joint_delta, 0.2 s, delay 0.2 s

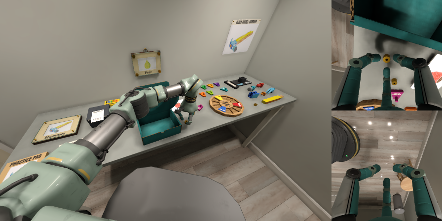R joints 130 88 -123 94 -129 120 -128, 363 -582 121, 0 0 -100, 5 -100 0, 34, tips 0 -25 146, 21 12 147, -21 13 146. L joints 82 0 -82 57 -138 113 97, 585 -32 30, 0 0 -100, 21 98 0, 34, tips 0 25 147, 21 -12 147, -21 -12 147. Torso joints 264. Base. Camera 108 11 526, 73 13 -67, 17 -98 0

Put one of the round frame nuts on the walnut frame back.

R500500500500500500500501t500500500i500500500m500500500 L486498499494496485504501t500501500i500500500m500500500 B500500500
